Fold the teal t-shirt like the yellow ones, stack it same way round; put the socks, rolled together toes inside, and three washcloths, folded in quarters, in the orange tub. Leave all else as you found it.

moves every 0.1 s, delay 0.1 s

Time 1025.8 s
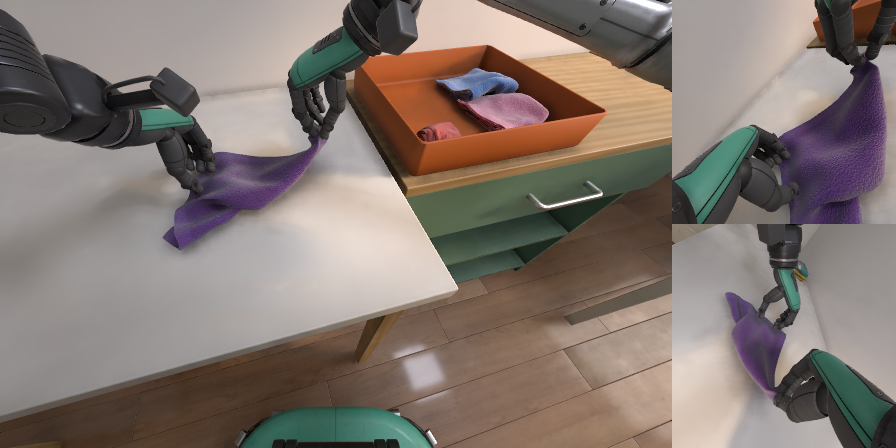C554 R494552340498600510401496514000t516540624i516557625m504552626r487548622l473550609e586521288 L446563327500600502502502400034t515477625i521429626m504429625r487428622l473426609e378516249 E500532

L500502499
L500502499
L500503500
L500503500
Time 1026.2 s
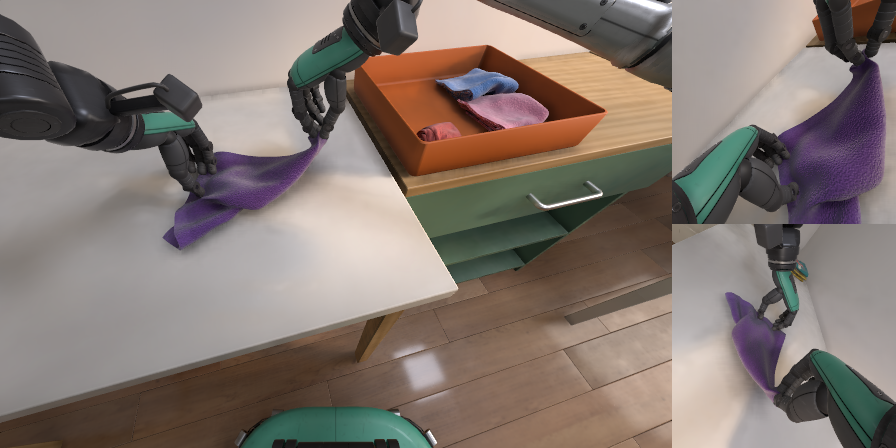C554 R494552340498600510401496514000t516540624i516557625m504552626r487548622l473550609e586521288 L446564327500600502502502400034t515477624i521428626m504429625r487428622l473426609e378516249 E500532

hold
L500502499499500500500
R500500500
L499502500
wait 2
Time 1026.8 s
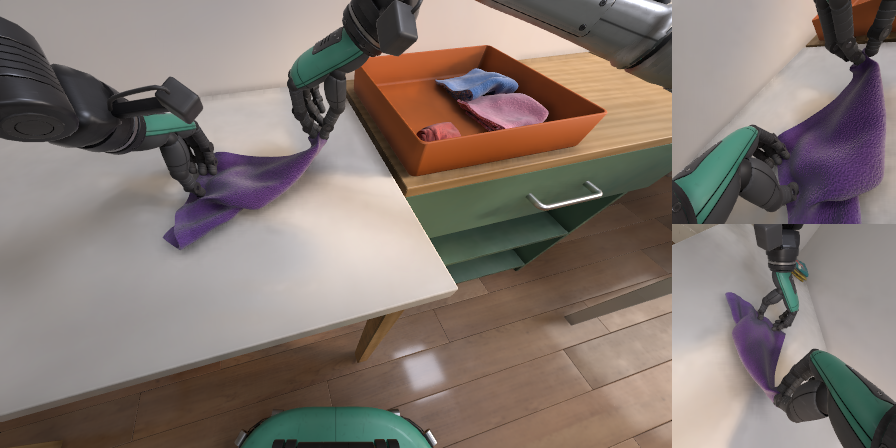C554 R494552340498600510401496514000t516540624i516557625m504552626r487548622l473550609e586521288 L446564328500600502502502400033t515477624i521429625m504429625r487428622l473426609e378516249 E500532

Lt500497500i500503500m500502501r500504500l500502500
Lt500495500i500505500m500504500r500506500l500504500
L500503499t500495500m500505500r500506500l500504500
L500503499t500495500i500506500m500505500r500506500l500505500
Lt500495500i500506500m500505500r500506500l500505500
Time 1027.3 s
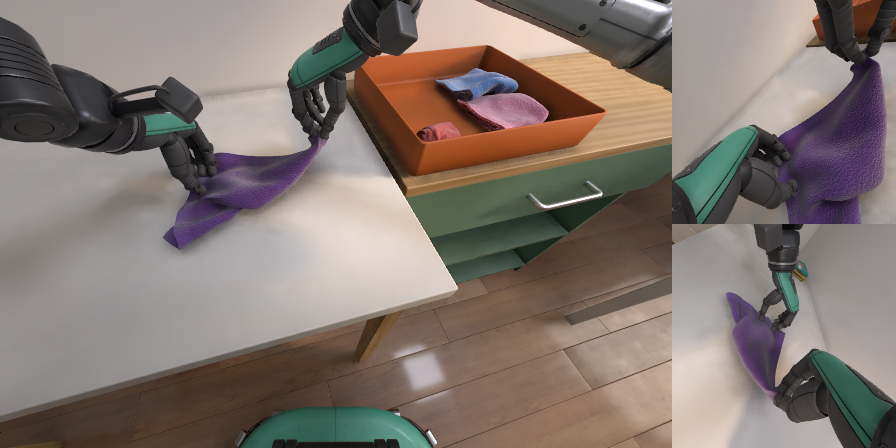C554 R494552340498600510401496514000t516540624i516557625m504552626r487548622l473550609e586521288 L446564328500600503502503400026t515473625i521432626m504433625r487434622l472430609e378516249 E500532

Lt500495500i500506500m500505500r500506500l500505500
Lt500495500i500507500m500505500r500506499l500506500
L500502499t500495500i500507500m500505500r500506499l500506500
Lt500495500i500508499m500505500r500506500l500506500
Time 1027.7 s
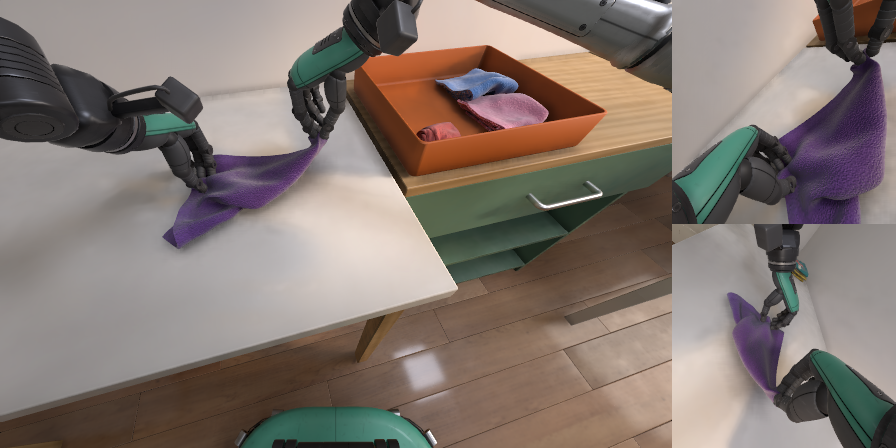C554 R494552340498600510401496514000t516540624i516557625m504552626r487548622l473550609e586521288 L446564328500600503502503400015t515468625i521437626m504439625r487441622l472436610e378516249 E500532

L500503499t500494500i500509499m500505500r500505500l500506500
Lt500493499i500504499m500506499r500505500l500506500
Lt500492499m500506499r500505500l500506500
Lt500497499m500507499r500505500l501506500
